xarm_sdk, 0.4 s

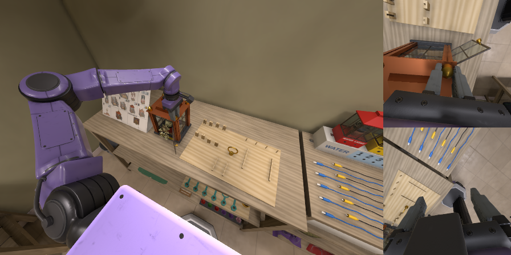R 462 -479 400, 0 0 -100, -71 -71 0, 94. L 501 317 225, 0 0 -100, -100 9 0, 24. Base. Head 26 50. Camera 120 34 693, 58 28 -77, 44 -90 0
right.set_servo_cartesian([462.2, -479.1, 399.8, 180.0, -0.2, -45.0])
right.set_gripper_position(850)
left.set_servo_cartesian([501.2, 316.8, 225.2, 180.0, 0.0, -95.0])
left.set_gripper_position(216)
base.move(0.0, 0.0, 0.0)
head.move(26.1, 50.0)

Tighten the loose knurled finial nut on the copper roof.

right.set_servo_cartesian([462.0, -479.3, 399.8, 180.0, -0.3, -45.0])
left.set_servo_cartesian([501.2, 316.6, 225.3, 179.9, 0.0, -117.8])
left.set_gripper_position(0)
